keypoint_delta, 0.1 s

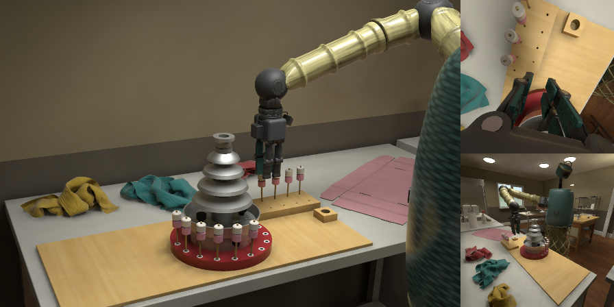R 118 555 1480, 1 100 -1, 46 -1 -89, 27. Base. Camera 715, 1 33 94, 100 -3 0

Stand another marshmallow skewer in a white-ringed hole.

R495502543499500502499500502 B500500500
